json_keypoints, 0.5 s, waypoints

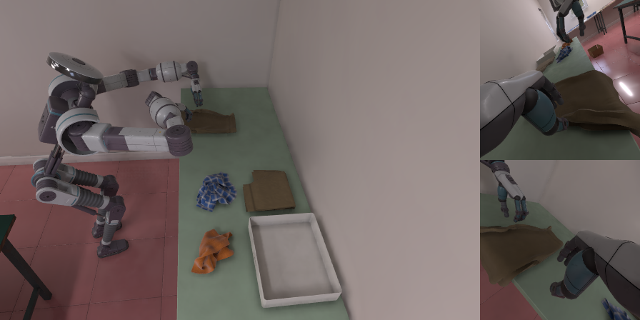R 631 -37 175, 17 0 -99, 99 -1 17, 55, tips 21 20 153, 30 96 154, 5 96 155. L 846 233 87, -3 -24 -97, 9 97 -24, 35, tips 21 -30 153, 30 -86 155, 6 -86 155. Base. Camera 137 -1584 1371, 38 62 -69, 88 -47 6
{"right": {"points": [610.8, -36.8, 293.0, 594.2, -36.7, 168.3, 668.5, -37.2, 181.2], "thumb": [21.4, 19.9, 153.0], "index": [30.1, 95.8, 154.5], "middle": [5.4, 95.8, 154.5]}, "left": {"points": [849.9, 262.1, 203.6, 848.3, 259.8, 80.5, 843.6, 206.7, 93.8], "thumb": [21.1, -30.4, 153.3], "index": [29.7, -85.7, 154.8], "middle": [5.6, -85.8, 154.6]}, "base": [0.0, 0.0, 0.000]}

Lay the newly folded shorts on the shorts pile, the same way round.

{"right": {"points": [610.8, -36.6, 293.2, 594.2, -36.7, 168.4, 668.8, -37.1, 181.5], "thumb": [21.5, 20.0, 153.0], "index": [30.0, 96.0, 154.5], "middle": [5.5, 95.9, 154.5]}, "left": {"points": [749.1, 242.5, 212.3, 747.0, 244.1, 89.0, 774.6, 195.9, 101.0], "thumb": [20.9, -29.8, 153.3], "index": [29.7, -86.7, 154.8], "middle": [5.6, -86.8, 154.6]}, "base": [0.1, 0.0, 0.000]}
